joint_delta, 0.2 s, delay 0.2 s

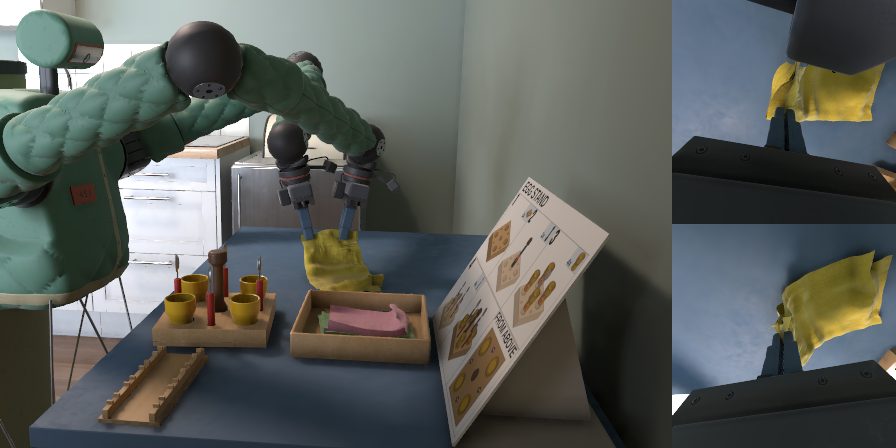R joints 116 12 -116 94 -55 78 46, 710 102 83, -20 -9 -97, 39 -92 1, 3. L joints 119 34 -115 124 93 -75 109, 637 71 85, 20 9 -97, 39 -92 0, 2. Torso joints 461. Base. Camera 994 -1276 419, -21 95 -22, 98 22 2

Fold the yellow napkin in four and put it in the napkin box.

R503503501496503506498503 L502498506494507497490498 B500500500
